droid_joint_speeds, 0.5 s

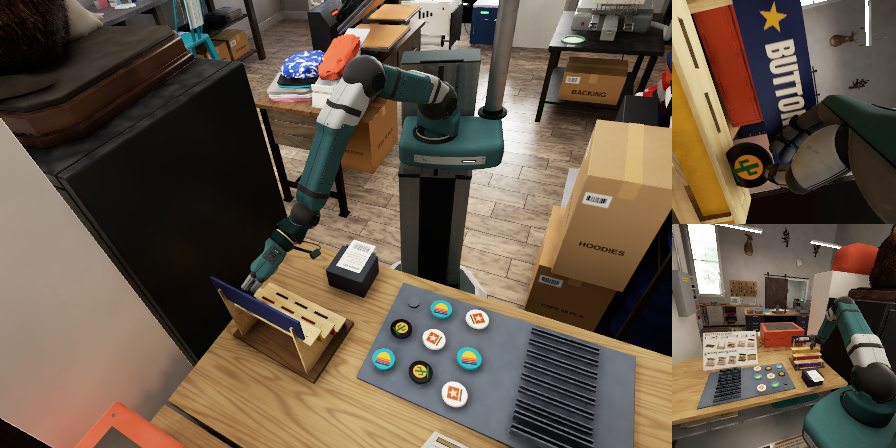R joints 33 51 92 -34 -37, 672 -413 1073, 30 -63 -72, 91 -3 40, 12, tips 15 33 124, 24 61 125, 7 61 125. Torso joints 782. Base. Camera 1194 41 1845, -69 -26 -68, -23 96 -13

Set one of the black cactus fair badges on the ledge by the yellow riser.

[0.01, -0.14, 0.13, 0.02, 0.00, 0.88, 0.000, 0.000, 0.000, 0.000, 0.000, 0.000, 0.000, 0.000, 0.000, 0.000, 0.000, 0.000, 0.000]
